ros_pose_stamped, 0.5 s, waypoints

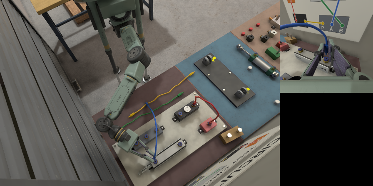R 1021 -112 138, 79 60 -15, 61 -80 3, 10. Base. Camera 1121 -121 960, -44 7 -90, 33 94 -9
pose: {position: {x: 1.0206, y: -0.1124, z: 0.1377}, orientation: {x: -0.715, y: -0.252, z: -0.622, w: 0.197}}
gripper: {position: 0.0104}
base: {forward: 0.0000, left: 0.0000, turn_left: 0.000}

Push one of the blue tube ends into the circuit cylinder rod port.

pose: {position: {x: 1.0255, y: -0.1093, z: 0.1333}, orientation: {x: -0.718, y: -0.242, z: -0.619, w: 0.207}}
gripper: {position: 0.0000}
base: {forward: 0.0001, left: 0.0000, turn_left: 0.000}
